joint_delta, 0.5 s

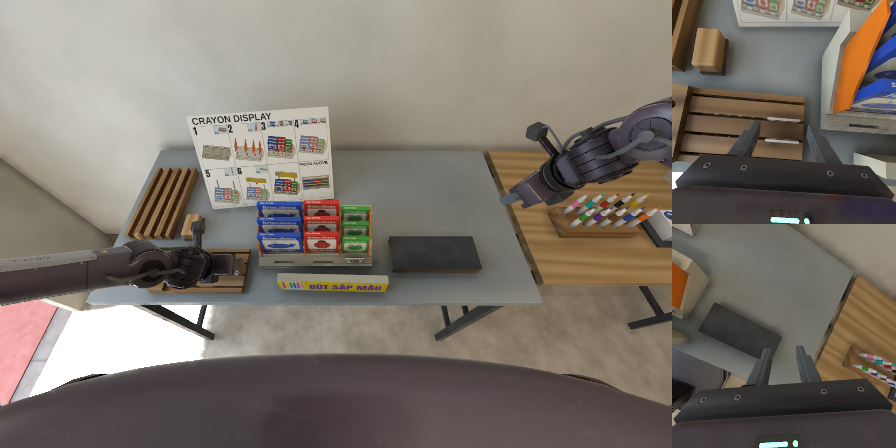R joints 74 80 -77 106 -68 -12 78, 512 -398 290, 38 0 -92, 52 -83 22, 34. L joints 70 68 -120 108 -16 -34 109, 446 306 80, 48 0 -88, 0 -100 -1, 66. Torso joints 877. Base. Head 0 57. Camera 125 -1 774, 54 0 -84, 0 -100 0

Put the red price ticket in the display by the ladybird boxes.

L479462506448508517507500 B500500500
